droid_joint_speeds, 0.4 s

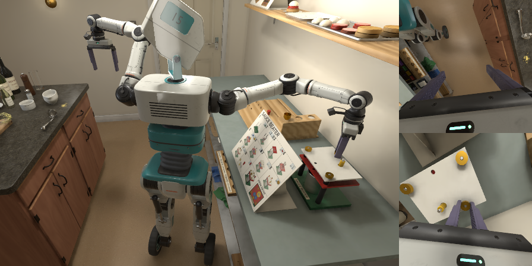R joints 112 60 70 71 80 94 155, -15 -751 183, 0 0 -100, 95 -31 0, 27. L joints 138 -9 93 85 43 98 101, 329 502 383, 0 0 -100, 0 100 0, 128. Torso joints 392. Base. Camera -906 -289 835, 81 15 -56, 18 -98 -1

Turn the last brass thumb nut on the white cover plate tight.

[0.00, 0.00, 0.00, 0.00, 0.00, 0.00, 0.01, 0.71, 0.00, 0.00, 0.00, 0.00, 0.00, 0.00, 0.00, 0.00, 0.000, 0.000, 0.000, 0.000]
